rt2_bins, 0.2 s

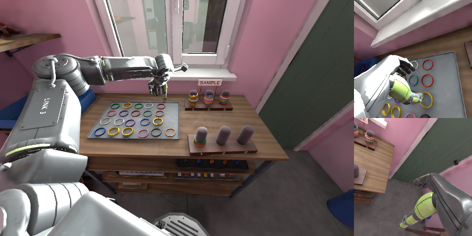R 450 -385 354, 0 0 -100, 100 0 0, 96, tips 15 -12 123, 21 106 124, 4 106 125, -13 107 122, -28 104 102. L 570 323 156, -1 0 -100, -63 -78 1, 62, tips 15 -9 125, 21 -85 126, 4 -85 125, -12 -86 121, -28 -91 109. Base. Head 23 43. Camera 98 31 511, 67 28 -68, 39 -92 0

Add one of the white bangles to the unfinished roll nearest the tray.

0 128 128 128 128 128 128 0 128 128 128 128 128 128 128 128 128 128 128 128 128 128 128 142 161 111 128 129 135 91 128 128 128 128 128 128 128 128 128 128 128 128 128 128 128 128 128 128 128 128
